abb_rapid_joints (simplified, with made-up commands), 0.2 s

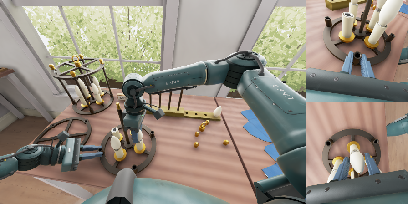R joints 95 20 -99 104 -79 80 -164, 368 -10 124, -14 5 -99, -91 38 15, 41. L joints 68 70 -106 110 -28 28 -101, 382 163 33, 16 -85 -50, -98 -18 0, 20. Torso joints 375. Base. Camera 112 -17 511, 74 -16 -66, -21 -98 0
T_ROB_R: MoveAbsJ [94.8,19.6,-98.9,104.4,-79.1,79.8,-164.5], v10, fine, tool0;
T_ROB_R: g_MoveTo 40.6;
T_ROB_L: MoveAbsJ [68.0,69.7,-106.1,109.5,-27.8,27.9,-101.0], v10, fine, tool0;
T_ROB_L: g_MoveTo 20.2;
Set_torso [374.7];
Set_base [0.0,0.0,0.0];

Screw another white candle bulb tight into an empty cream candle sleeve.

T_ROB_R: MoveAbsJ [94.8,19.3,-98.9,104.2,-79.0,80.1,-166.5], v10, fine, tool0;
T_ROB_L: MoveAbsJ [68.0,69.8,-106.1,109.6,-27.7,27.8,-101.1], v10, fine, tool0;
T_ROB_L: g_MoveTo 15.6;
Set_base [0.2,0.0,0.0];
